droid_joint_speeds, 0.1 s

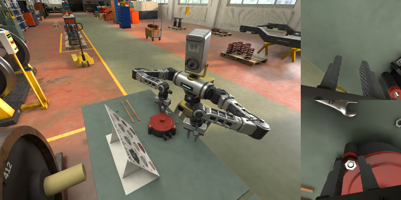R joints 98 26 -89 124 -82 89 -102, 303 -48 92, 0 0 -100, -34 94 0, 26. L joints 91 68 -77 122 -82 102 77, 358 270 121, 0 0 -100, 38 -93 0, 32. Torso joints 358. Base. Camera 888 539 774, -51 -64 -58, -78 62 0

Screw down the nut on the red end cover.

[0.06, 0.01, -0.06, 0.01, 0.02, -0.07, 2.14, 0.88, 0.00, 0.00, 0.00, 0.00, 0.00, 0.00, 0.00, 0.71, 0.000, 0.000, 0.000, 0.00]
